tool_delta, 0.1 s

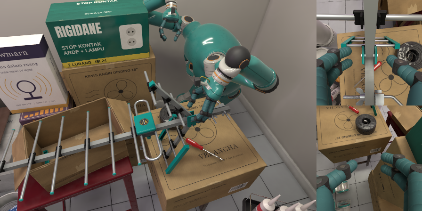R 63 558 1011, -4 68 -73, -99 -13 -7, 39, tips 0 -29 145, 12 27 146, -12 27 147. L 128 562 498, -47 87 -15, -17 7 98, 58, tips 0 38 145, 12 -37 147, -12 -37 147. Camera 865, 0 73 68, 100 0 0

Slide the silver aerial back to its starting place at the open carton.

R500500500500500500500t500500500i500500500m500500500 L510499463503507499501t500500500i500499500m500500500
